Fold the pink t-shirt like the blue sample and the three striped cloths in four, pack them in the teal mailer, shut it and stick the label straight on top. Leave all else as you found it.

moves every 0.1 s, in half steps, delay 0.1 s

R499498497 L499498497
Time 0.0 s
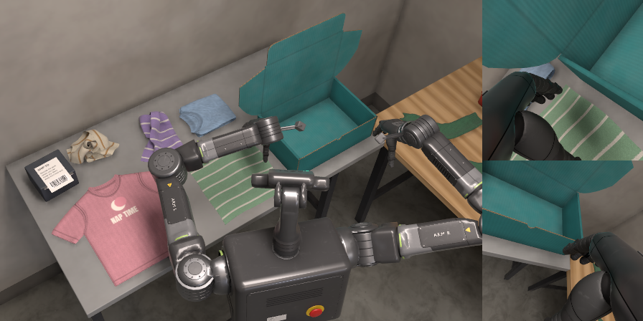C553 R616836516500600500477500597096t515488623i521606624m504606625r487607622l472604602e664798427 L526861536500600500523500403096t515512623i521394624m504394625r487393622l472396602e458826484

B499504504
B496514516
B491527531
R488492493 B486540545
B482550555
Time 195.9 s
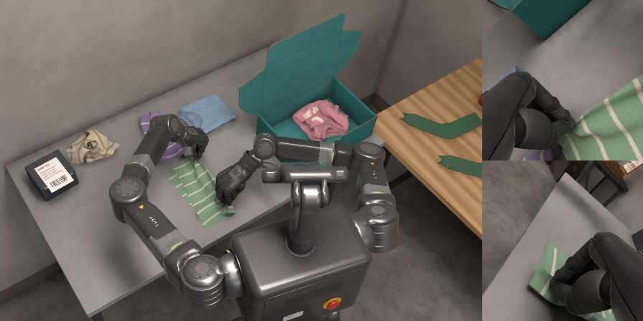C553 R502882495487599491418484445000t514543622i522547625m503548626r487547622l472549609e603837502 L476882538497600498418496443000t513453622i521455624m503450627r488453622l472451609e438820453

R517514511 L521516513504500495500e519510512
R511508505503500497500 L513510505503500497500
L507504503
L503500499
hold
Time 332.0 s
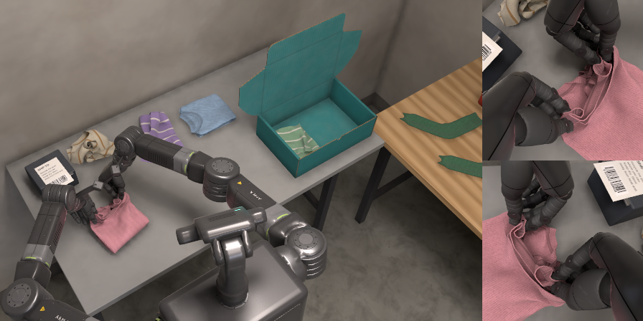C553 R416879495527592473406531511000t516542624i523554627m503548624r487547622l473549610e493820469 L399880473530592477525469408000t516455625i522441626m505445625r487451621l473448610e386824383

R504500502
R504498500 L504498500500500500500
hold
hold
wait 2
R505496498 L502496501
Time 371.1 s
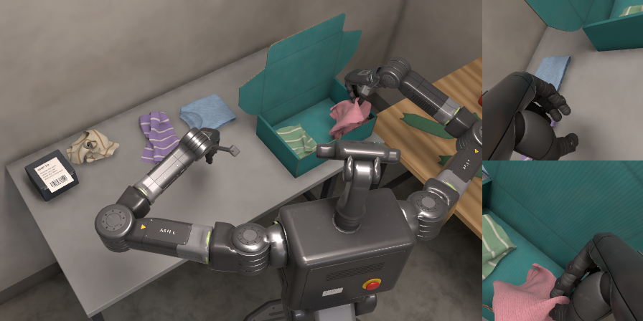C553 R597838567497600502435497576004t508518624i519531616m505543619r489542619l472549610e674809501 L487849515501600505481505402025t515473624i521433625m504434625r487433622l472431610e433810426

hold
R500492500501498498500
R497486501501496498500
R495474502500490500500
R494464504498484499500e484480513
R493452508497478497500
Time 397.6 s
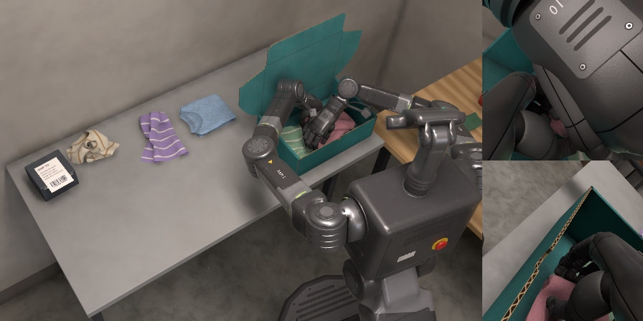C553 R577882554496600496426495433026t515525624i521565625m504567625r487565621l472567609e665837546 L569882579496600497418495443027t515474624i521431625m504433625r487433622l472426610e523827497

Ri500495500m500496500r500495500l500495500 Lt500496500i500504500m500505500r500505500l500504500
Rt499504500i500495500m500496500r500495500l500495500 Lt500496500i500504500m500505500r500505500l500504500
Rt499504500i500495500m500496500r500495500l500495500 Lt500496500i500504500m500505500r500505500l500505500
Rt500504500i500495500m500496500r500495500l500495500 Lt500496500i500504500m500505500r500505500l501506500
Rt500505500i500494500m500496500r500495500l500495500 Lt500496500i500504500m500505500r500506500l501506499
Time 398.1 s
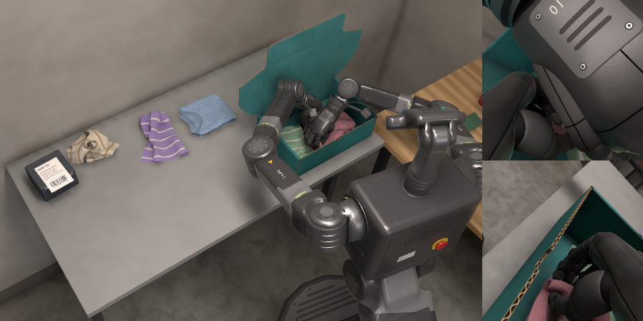C553 R577882554496600496426495433014t515530624i521557626m504561625r487557622l472558609e665837546 L569882579496600497418495443013t516468625i521438625m504442626r487441622l472434610e523827497

Rt500505500i500494500m500495500r500495500l500495500 Lt499495500i500505500m500505500r500506500l500506499
Rt500505500i500493499m500495500r500495500l500495500 Lt499495500i500505500m500506500r500506500l500505500
Rt500506500i500493499m500495500r500495500l500495500 Lt500495500i500505500m500506500r500506500l500504500
Rt500507499i500493498m500495500r500494500l501495500 Lt500495500i500505500m500506500r500506500l500505500
Rt500508499m500495500 Lt500495500i500505500m500506500r500505500l500505500
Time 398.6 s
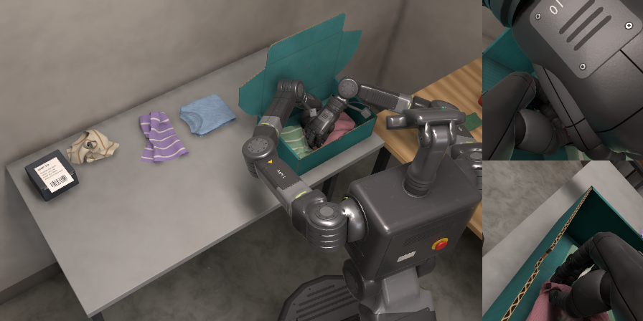C553 R577882554496600496426495433005t514533625i522551626m504554626r487550622l472551609e665837546 L569882579496600497418495443001t515462625i521444626m504449626r487450622l472442609e523827497

Rt501504499m500494500 Lt500493500i500506500l500505500
Ri499499500m500494500 Lt500491499i500507499l500505500
Rt501514496i499495498m500497498 Lt500494499i500508498l500505500
Rt503532487i498485493m501493495 Lt502478491i499513495m501507495l500505500
Rt506546476i497476488m501489493 Lt505461480i497521490m502512492
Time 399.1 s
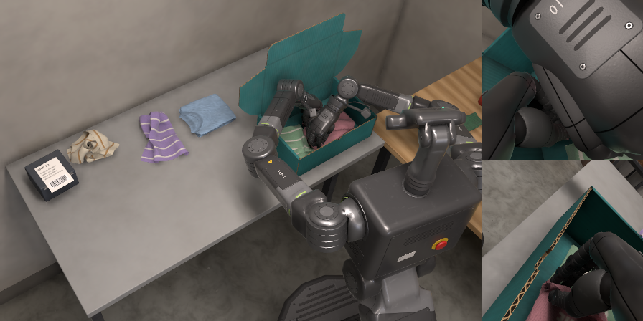C553 R577882554496600496426495433002t515534625i523551626m504552626r487547622l473549609e665837546 L569882579496600497418495443000t515461626i522448626m504451627r487453622l472450609e523827497

Rt507549471i495474486m502486492 Lt507450468i496527485m502516490
Lt507452469m503515491
Rt508548471i496473486 Lt508453470
hold
Rt508548471
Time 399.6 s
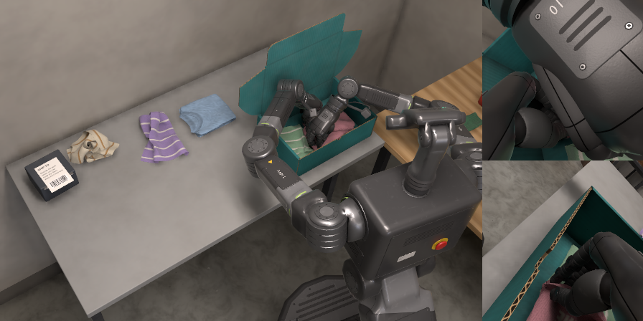C553 R577882554496600496426495433001t514536625i521551626m501552626r487548622l473549609e665837546 L569882579496600497418495443000t514458625i522447626m503451626r487453622l472451609e523827497

Ri497473485
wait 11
R502496496 L499496497
R503494497 L499492497503498499500
R505488498503502497500 L498486495503498497500
R507482499504504495500 L498480495504496495500
R511476500504504495500 L498474495
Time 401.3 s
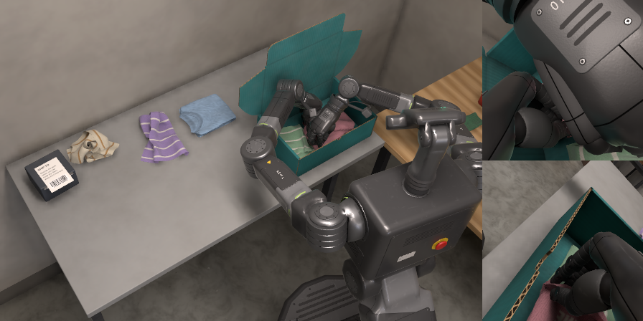C553 R578880554498600498425497434001t514536625i521551626m501552626r487548622l473549609e666836547 L569880579498600499419497441000t514458625i522447626m503451626r487453622l472451609e521827496

R514470502504506495500 L498468495504496495500e484486496
R516464502503506497500 L500464496
R516462502503506499500 L500460496502496496500
R516460502 L501458498
R517456505500504500500 L503454499
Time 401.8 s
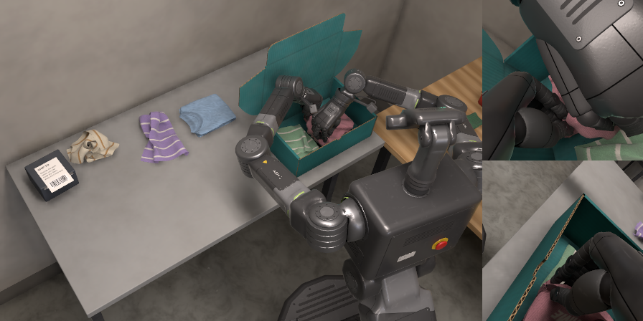C553 R582871555500600500422500437001t514536625i521551626m501552626r487548622l473549609e670832548 L569871579500600500421500439000t514458625i522447626m503451626r487453622l472451609e518823495

R517452505500504500500 L506452500
R517452505501504498500 L508450501
R518450503501504498500 L511450500500498500500
R517448505 L510448502
R517446505500502500500e512472507 L510448502
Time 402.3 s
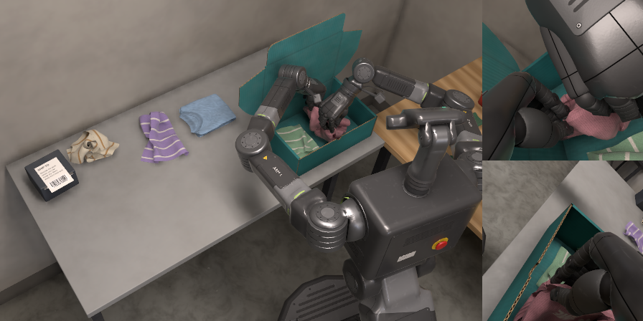C553 R586861557500600500420500440001t514536625i521551626m501552626r487548622l473549609e674827549 L571861579500600500421500438000t514458625i522447626m503451626r487453622l472451609e518818496

R516448504500502500500e512472507 L509448504e507468509
R516450504 L510450502
R514450503500502500500 L510448502
R514450503 L510448502500498500500
R514448503500502500500 L509448504
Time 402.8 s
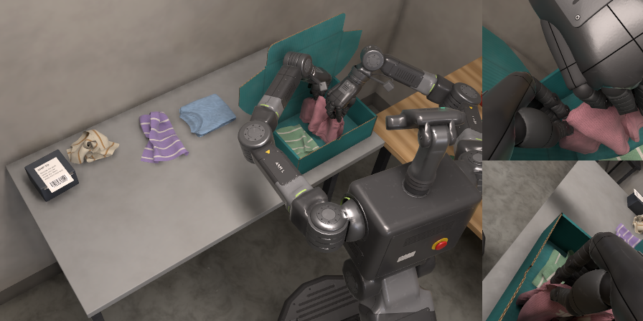C553 R590848558500600500419500441001t514536625i521551626m501552626r487548622l473549609e677821550 L574847581500600500422500438000t514458625i522447626m503451626r487453622l472451609e520811498

R514448503 L511450505
R514450503500502500500 L512450503
R512450503 L514450503
R512452503 L511452505500498500500
R508458501 L511458505
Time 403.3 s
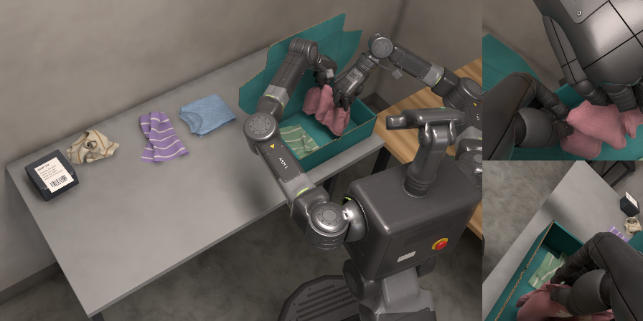C553 R594836560500600500419500442001t514536625i521551626m501552626r487548622l473549609e678816551 L577836583500600500422500437000t514458625i522447626m503451626r487453622l472451609e524804501

R508466501 L507464503
R504476500 L506474500
R503484499 L503482499
hold
L499496497
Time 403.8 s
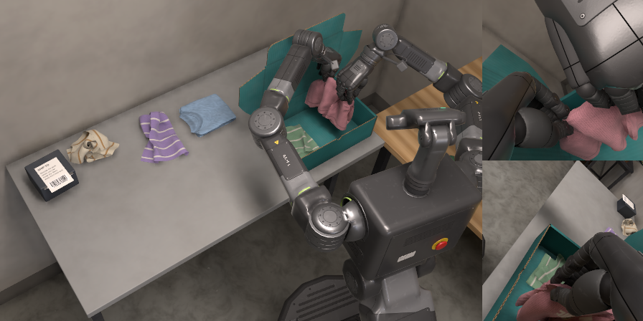C553 R595832560500600500419500442001t514536625i521551626m501552626r487548622l473549609e678813551 L578832583500600500422500437000t514458625i522447626m503451626r487453622l472451609e526801502

hold
R500498496500502500500
hold
hold
hold
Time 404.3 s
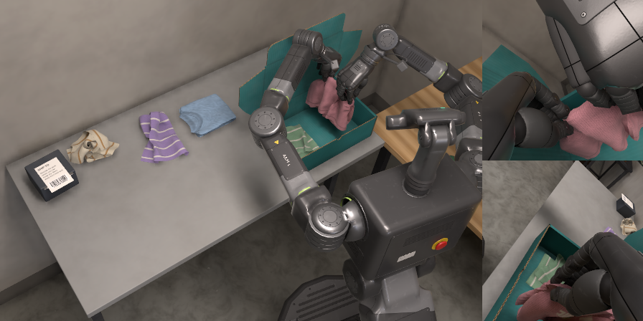C553 R595832560500600500418500442001t514536625i521551626m501552626r487548622l473549609e678813551 L578832583500600500422500437000t514458625i522447626m503451626r487453622l472451609e526801502

hold
hold
hold
hold
hold
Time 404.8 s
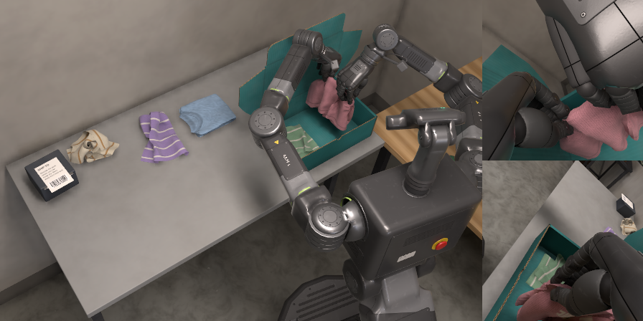C553 R595832560500600500418500442001t514536625i521551626m501552626r487548622l473549609e678813551 L578832583500600500422500437000t514458625i522447626m503451626r487453622l472451609e526801502

hold
hold
hold
hold
hold
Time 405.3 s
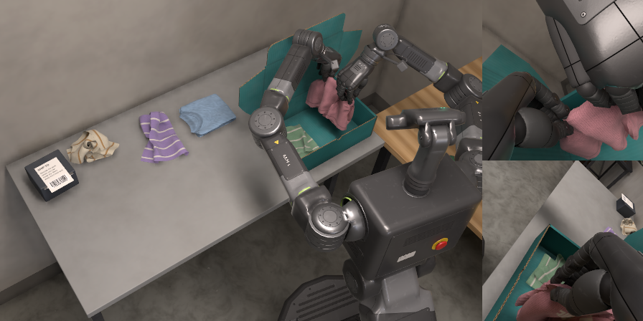C553 R595832560500600500418500442001t514536625i521551626m501552626r487548622l473549609e678813551 L578832583500600500422500437000t514458625i522447626m503451626r487453622l472451609e526801502

hold
R497496497
R498492495 L500492496
R499486493e497490501 L500486494
R501476492e499482502 L500476489
R503466488 L502466486
R502456484 L502456484e496476494
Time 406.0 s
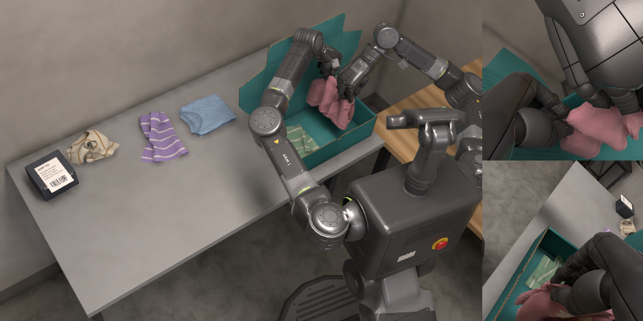C553 R595828559500600500418500442001t514536625i521551626m501552626r487548622l473549609e678811551 L578828582500600500422500437000t514458625i522447626m503451626r487453622l472451609e526800501

R502448479 L503446482e498468495
R504444480 L502444479500502500500e497468492
R504446480 L502444479
R502450484 L503452482
R502458486 L502458486
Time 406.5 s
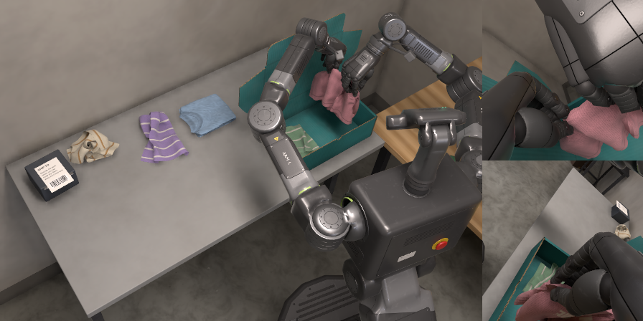C553 R596815555500600500418500442001t514536625i521551626m501552626r487548622l473549609e677805551 L579815578500600500422500438000t514458625i522447626m503451626r487453622l472451609e525792500

R501470487 L501470487500502500500
R499480491 L501480492
L500490494
hold
hold
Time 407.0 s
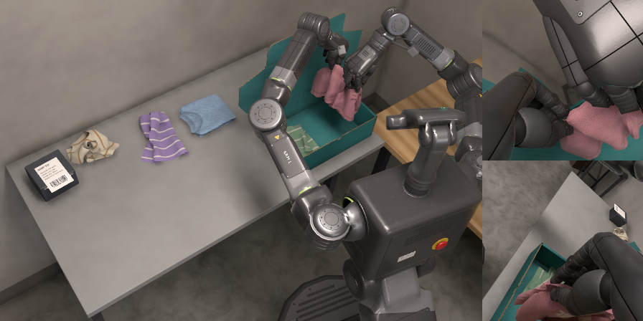C553 R596812554500600500418500442001t514536625i521551626m501552626r487548622l473549609e676803552 L579812577500600500421500438000t514458625i522447626m503451626r487453622l472451609e525790500

hold
B500502500
B498509500
B496520500
B493532500
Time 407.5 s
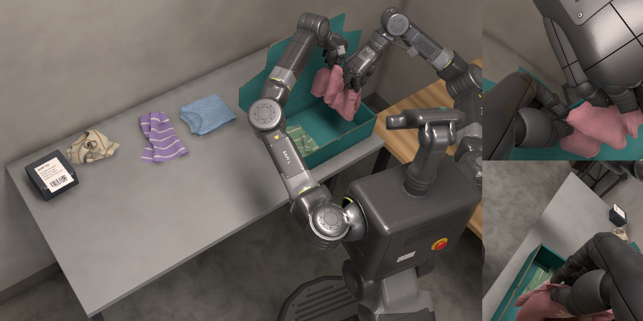C553 R594812552499600499418499443001t514536625i521551626m501552626r487548622l473549609e673803549 L577812575499600499421499438000t514458625i522447626m503451626r487453622l472451609e522790497

B491543500
B490551500
B489558500
R501498498 B488562500
B487565500
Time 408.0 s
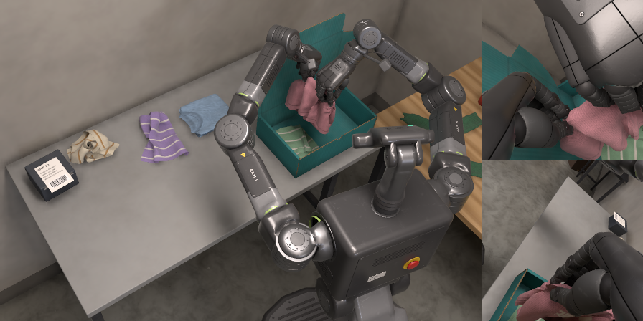C553 R566812534500600500418500442001t514536625i521551626m501552626r487548622l473549609e649803533 L550812557500600500421500438000t514458625i522447626m503451626r487453622l472451609e498790481

B487564500
B487562500
B488559500
B489553500
B491545500
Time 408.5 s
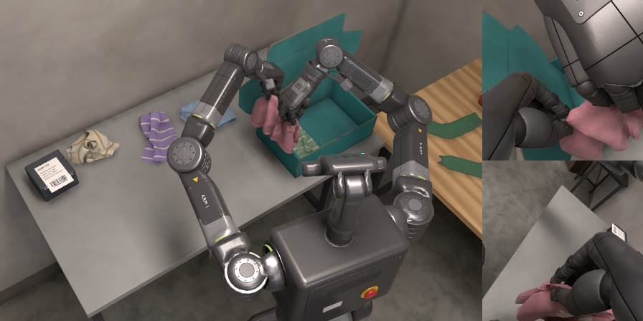C553 R541812516500600500418500442001t514536625i521551626m501552626r487548622l473549609e622803515 L525812539500600500421500438000t514458625i522447626m503451626r487453622l472451609e471790463

B493535500
B495525501
B497513500
hold
hold
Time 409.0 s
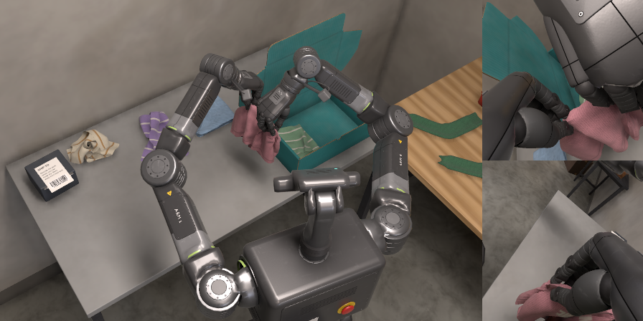C553 R532812510500600500418500442001t514536625i521551626m501552626r487548622l473549609e613803508 L515812533500600500421500438000t514458625i522447626m503451626r487453622l472451609e462790456

hold
hold
hold
hold
hold
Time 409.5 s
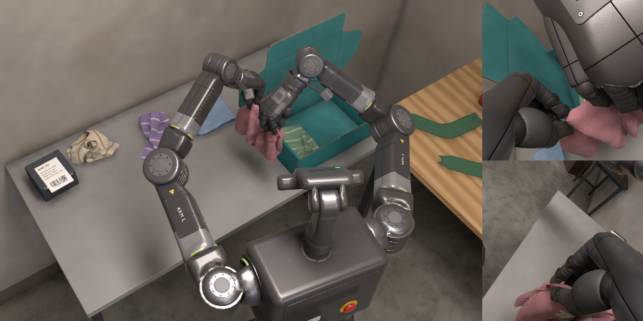C553 R532812510500600500418500442001t514536625i521551626m501552626r487548622l473549609e613803508 L515812533500600500421500438000t514458625i522447626m503451626r487453622l472451609e461790456

hold
hold
hold
hold
hold
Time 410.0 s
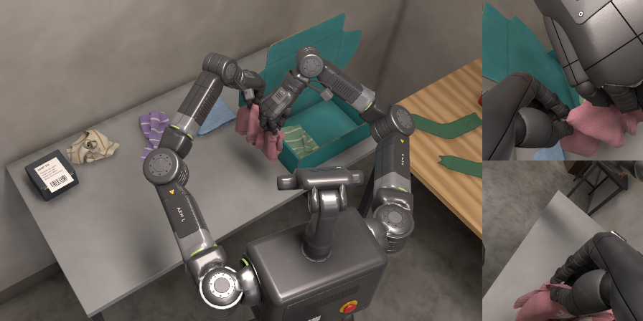C553 R532812510500600500418500442001t514536625i521551626m501552626r487548622l473549609e613803508 L516812533500600500421500438000t514458625i522447626m503451626r487453622l472451609e462790456

hold
hold
hold
hold
R499498497
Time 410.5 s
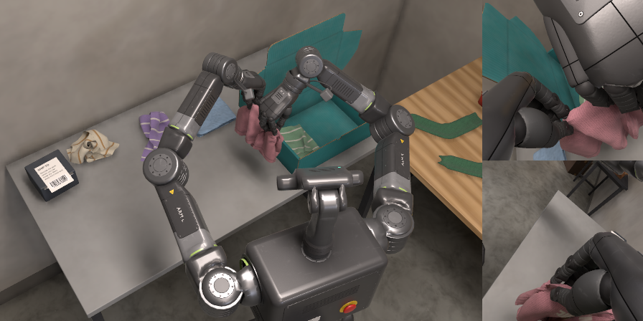C553 R532812510500600500418500442001t514536625i521551626m501552626r487548622l473549609e613803508 L516812533500600500421500438000t514458625i522447626m503451626r487453622l472451609e462790456

hold
hold
hold
hold
hold
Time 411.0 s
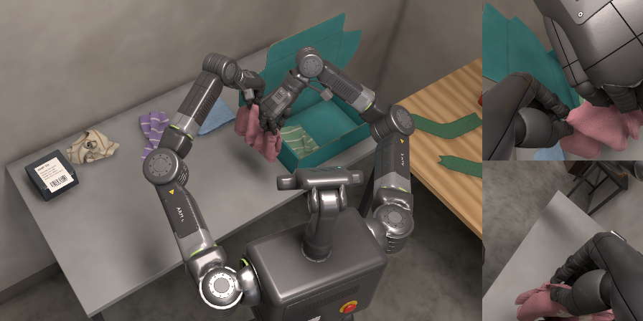C553 R532812510500600500418500442001t514536625i521551626m501552626r487548622l473549609e613803508 L516812533500600500421500438000t514458625i522447626m503451626r487453622l472451609e462790456

hold
hold
hold
hold
hold
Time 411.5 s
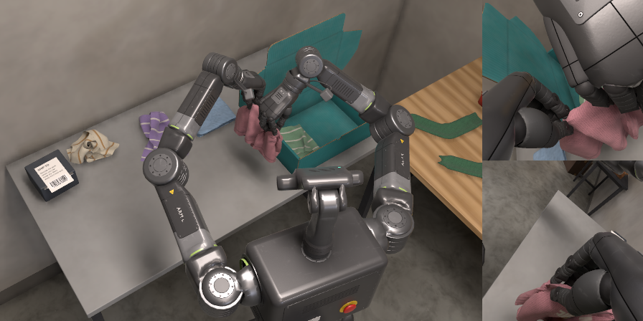C553 R532812510500600500418500442001t514536625i521551626m501552626r487548622l473549609e613803508 L516812533500600500421500438000t514458625i522447626m503451626r487453622l472451609e462790456

hold
hold
hold
hold
hold
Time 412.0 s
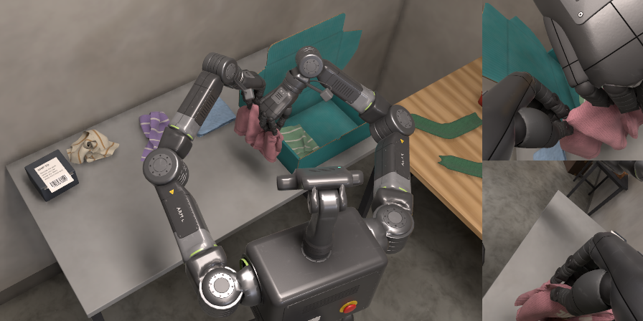C553 R532812510500600500418500442001t514536625i521551626m501552626r487548622l473549609e613803508 L516812533500600500421500438000t514458625i522447626m503451626r487453622l472451609e462790456

hold
hold
R501502498 L501502498
R502508501 L502508501
R503518503 L505520504
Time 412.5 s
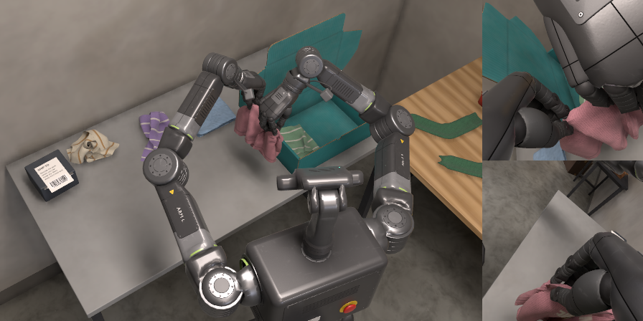C553 R533813511500600500418500442001t514536625i521551626m501552626r487548622l473549609e613803508 L516813534500600500421500438000t514458625i522447626m503451626r487453622l472451609e462791456

R504528506 L506528507
R505540509 L505540509500502500500
R505550509 L505548509
R503556508 L505558509
R502558505 L502558505503502499500
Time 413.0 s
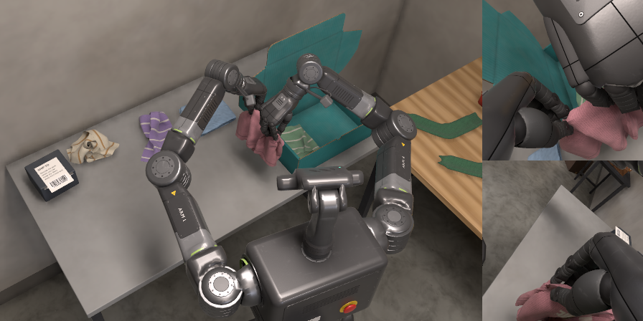C553 R534825513500600500418500442001t514536625i521551626m501552626r487548622l473549609e616809507 L518825536500600500421500439000t514458625i522447626m503451626r487453622l472451609e463797458

R499558502501500498500 L500560500
R497560497503500497500 L495560496
R492560493504500495500e506522496 L492562493503500497500e479536489
R489562489504500495500e503518497 L487562490505500493500
R484560487505500493500e492520499 L483560484506500491500
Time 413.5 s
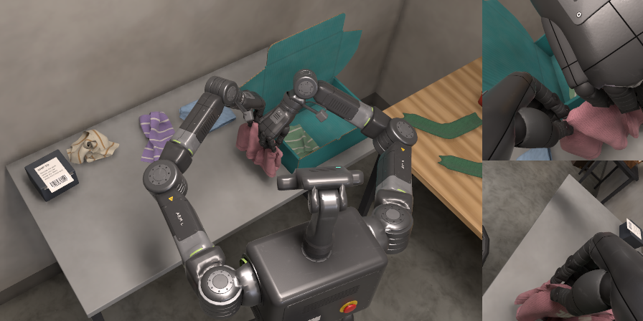C553 R533838513502600502418503442001t514536625i521551626m501552626r487548622l473549609e618816506 L517839536502600502420503440000t514458625i522447626m503451626r487453622l472451609e458806456

R479558483507500492500e485520500 L479556483506500490500
R474548479508500490500 L476548479506500490500
R471540475509500489500 L470540477509500489500
R465534470509500489500 L464534472509500489500
R456530465510500487500 L455532467510500487500
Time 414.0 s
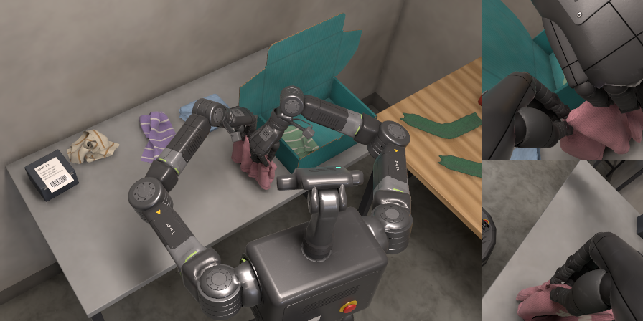C553 R527851509511599508419513443001t514535625i521551626m501552626r487548622l473549609e612819507 L511851532511599508421513440000t514458625i522447626m503451626r487453622l472451609e448818448

R449528462511500485500 L449528462511500485500
R446524458512500486500 L446526458511500485500
R448524459512500487500 L446524458511500485500
R449524460509500489500 L449524460508500486500e460532440
R452524463509500489500 L452524463507500488500
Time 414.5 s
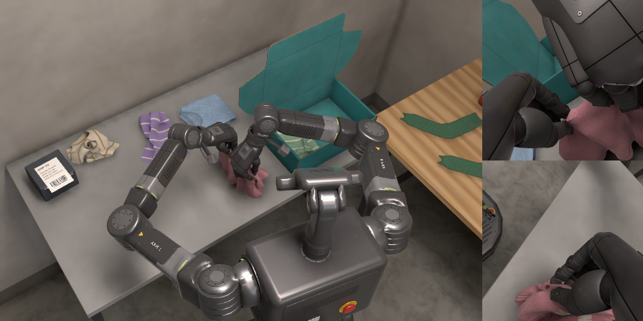C553 R513858499524596516422529445001t514535625i521550626m501552626r487548622l473549609e596819508 L497858522524596517424529442000t514457625i522446626m503451626r487453622l472451609e436828433

R452522463508500490500 L454524464506500490500
R452522463508500490500 L452524463507500492500
R452522463506500491500t508550470i497472485m504485492e437496490 L452524463507500492500
R456524465505500493500 L454524464506500491500
R458526466507500494500 L456528465503500493500
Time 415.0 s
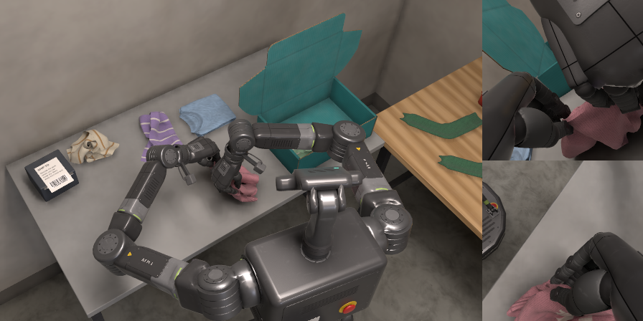C553 R502864491531593522425538446001t514535625i521550626m504552626r487548622l473549609e581819506 L485864514531593522427538444000t514457625i522446626m503451626r487453622l472451609e430835420

R458530466507500494500m502484492 L457530467505500493500
R460534466504500495500t508550470 L460534466505500493500
R461536469503500497500 L461536469
R463538470 L463536470501500498500
R466536471m502484491 L468536474e494508472
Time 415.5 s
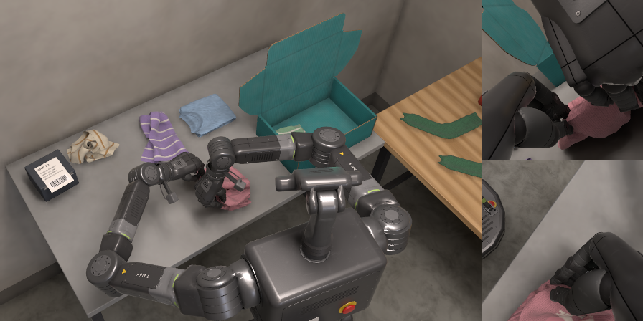C553 R492873484535591524426542447001t514535625i521550626m503552626r487548622l473549609e568822501 L475873507534591525428542445000t514457625i522446626m503451626r487453622l472451609e427840409

R471536475498500504500 L469538475498500504500
R476532479496500505500 L476534479496500505500
R483528484496500505500 L483528484495502507500
R489518491498500506500 L489518489
R494512493 L494512493498500504500
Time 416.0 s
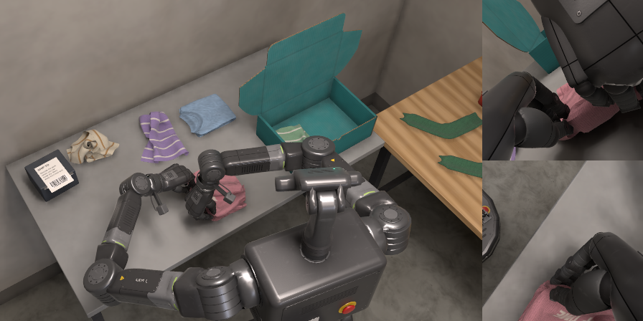C553 R486881480532592522425539447001t514535625i521550626m505552626r487548622l473549609e564827497 L470881503531592522426538444000t514457625i522446626m503451626r487453622l472451609e426841405

hold
R501500498499500502500 L501500498
R503498499
R503498499
hold
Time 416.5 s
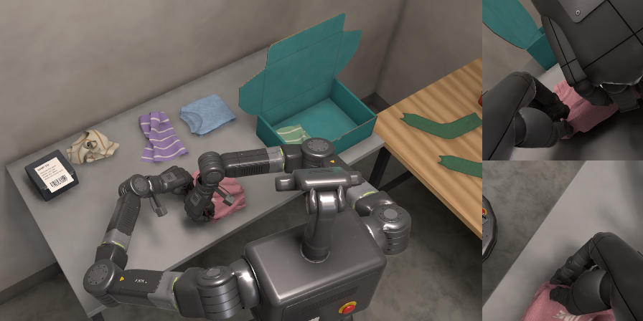C553 R486881480531593522424538446001t514535625i521550626m505552626r487548622l473549609e564827497 L469881503531593522427538444000t514457625i522446626m503451626r487453622l472451609e426841405

hold
hold
R504498500 L506498500
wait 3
R503498499499500502500 L502496501499500502500t508455471
R504498500496500505500t506540480i498481491m500491494r500504500l498505501 L502496501496500505500t505466480i497520490m502508494r500495500l499495501
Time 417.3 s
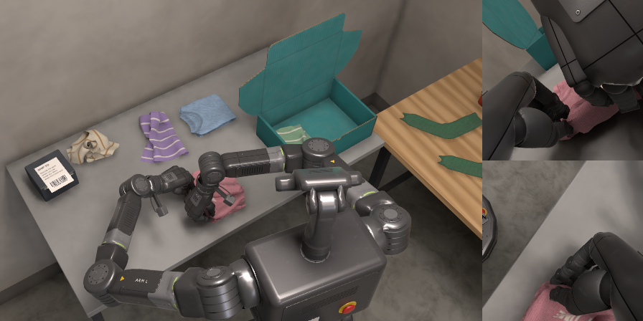C553 R486881480531593522424537446001t514535625i521550626m505552626r487548622l473549609e564828497 L470881503531593522426538444000t514457625i522446626m503451626r487453622l472451609e426841405

R504496500494500509500t502513494i500502499m499506498r499515501l497516501 L504496500493500508500t502493495i499498499m501492499r500489500l498486501
R504496502491500511500t501491499i500518500m499516499r500517500l499523501 L504494500490500513500t500517500i499487499m500478502r499480501l500480500
R504494502489500517500t501485499i500520499m499517499r500517499l501518499 L504494500489500517500t500522500i499483499m499481500r500480501l501481499
R504494500488500519500t500482500i499519498m500514499r501511499 L502494501488500519500t500523501i499485499m499486499r501488499l503491499
R504496500489500517500t500491500i500508499m500505500l501503499 L504496500489500517500t500510500i499493499m500496498r501494499l501495500
